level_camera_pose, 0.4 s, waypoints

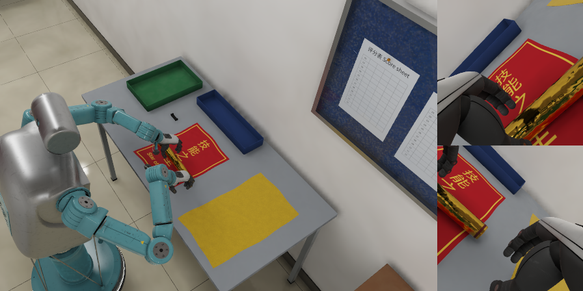R -87 1445 961, 0 100 0, 83 0 55, 40, tips 15 20 124, 21 74 125, 4 75 125. L -144 1491 1186, 0 100 0, -84 0 -55, 51, tips 15 -14 125, 21 -79 125, 4 -79 125. Base. Camera 2324, 4 77 64, 100 -5 0
R478861490500600500583500555040t500500500i500500500m500500500 L464873547500600500416500445051t500500500i500500500m500500500 B500500500

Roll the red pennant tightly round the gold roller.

R468866504500600500584500555040i500501500 L447870550500600499416499445039t500495500i500505500m500505500 B500501500
